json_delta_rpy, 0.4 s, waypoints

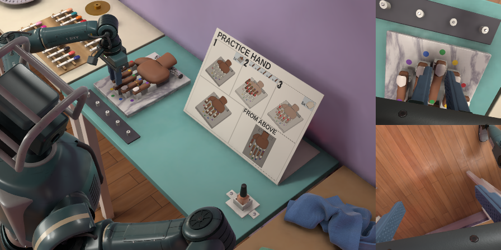R 57 -589 950, 0 0 -100, 0 100 0, 110. L 348 451 866, 0 1 -100, -26 97 1, 21. Base. Camera 32 -912 2045, 27 65 -72, 91 -41 -3

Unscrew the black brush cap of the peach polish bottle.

{"right": {"position": {"x": 0.1, "y": -0.1, "z": -0.2}}, "left": {"position": {"x": 35.0, "y": -114.2, "z": 11.7}, "rotation": {"roll": -0.2, "pitch": 0.2, "yaw": -10.5}}, "base": {"forward": -0.2, "left": 0.2, "turn_left": 0.0}}
